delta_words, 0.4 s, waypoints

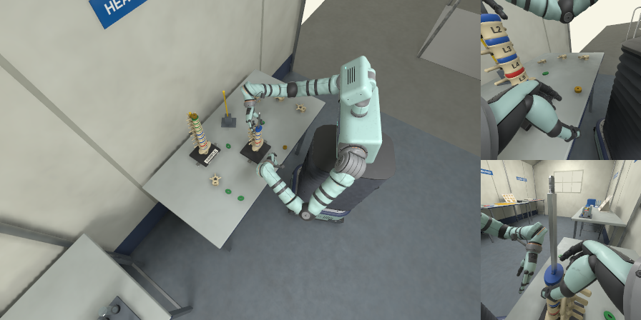R 53 1095 769, 55 72 -42, -59 -3 -81, 41, tips 12 3 104, 12 75 105, 6 37 62. L 167 1262 648, 55 82 15, 24 1 -97, 41, tips 13 -3 104, 13 -76 106, 5 -36 62. Base. Camera 2056, -3 89 46, 100 4 0

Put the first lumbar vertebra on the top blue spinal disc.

R left 20 up 30 away 60 cw 5 tipleft 7 open 1t500500500i500500500m500501499 L right 0 tipaway 0 close 1t501499500i500500500m500500500 B500500500
